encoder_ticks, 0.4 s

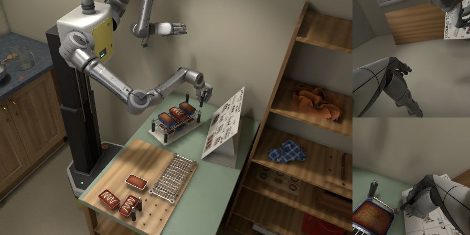R joints 57 19 -56 85 52 -61 9, 685 78 201, 0 0 -100, 53 85 0, 11, tips 17 38 134, 25 65 135, 6 66 135, -11 60 132. L joints 144 24 -128 139 -107 101 -73, 456 232 515, 31 88 -37, -92 18 -35, 104, tips 9 10 133, 25 -112 135, 6 -113 135, -11 -113 131. Torso joints 930. Camera 836 -1297 1245, -16 74 -66, 96 27 7
2692,2269,1405,3011,2643,1356,2148,11,17,38,134,25,65,135,6,66,135,-11,60,132,3686,2320,591,3632,832,3199,1223,104,9,10,133,25,-112,135,6,-113,135,-11,-113,131,930

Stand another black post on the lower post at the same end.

2683,2263,1400,2999,2636,1368,2142,0,16,51,130,23,57,132,6,60,133,-11,61,132,3686,2320,591,3632,832,3199,1223,104,9,10,133,25,-112,135,6,-113,135,-11,-113,131,930
